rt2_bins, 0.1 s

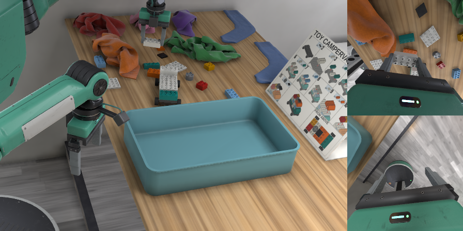R 506 -204 227, 0 0 -100, 0 -100 0, 110. L 416 607 134, -1 -1 -100, 98 18 -1, 62. Base. Camera 891 -1080 1025, -17 80 -57, 96 27 10

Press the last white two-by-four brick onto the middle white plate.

0 128 128 128 128 128 128 0 141 112 127 128 129 132 133 128 128 128
